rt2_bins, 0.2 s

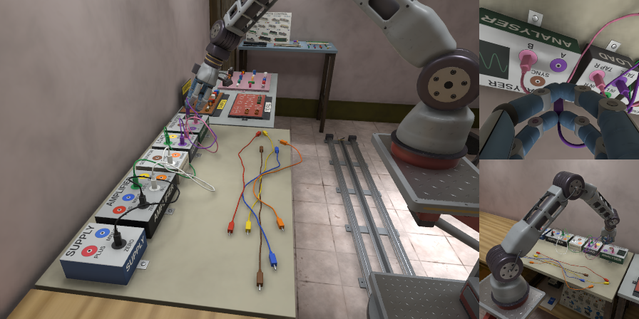R 929 -235 140, 42 16 -89, -34 94 1, 0, tips 18 -3 145, 18 6 146, -18 7 146, -18 -9 147. Base. Camera 659 776 514, 9 -86 -49, -99 -11 2

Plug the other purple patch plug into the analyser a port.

0 125 128 124 128 128 128 255 128 128 128 128 128 128 128 128 128 128 128 128 128 128 128
